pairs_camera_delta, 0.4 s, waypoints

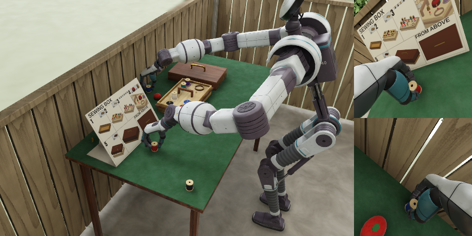R -191 -206 2223, 0 81 58, -96 -17 24, 24, tips 21 33 153, 30 80 155, 6 75 154. L -117 136 1734, -1 81 58, 98 12 -16, 24, tips 21 -35 153, 30 -81 155, 6 -77 154. Base. Camera 1158, 1 -81 -58

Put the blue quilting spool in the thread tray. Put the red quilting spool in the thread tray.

R: position x=+1 y=-36 z=-27 grip=-15 thumb thumb_x=+0 thumb_y=+9 thumb_z=-2 index index_x=+0 index_y=-5 index_z=-1 middle middle_x=+0 middle_y=-3 middle_z=-1 | L: position x=+6 y=-44 z=-20 rotation rx=+0.0 ry=+0.3 rz=+0.7 grip=-15 thumb thumb_x=+1 thumb_y=-10 thumb_z=-2 index index_x=-1 index_y=+8 index_z=-2 middle middle_x=+0 middle_y=+1 middle_z=+0 | base forward=+0 left=+0 turn_left=+0.0
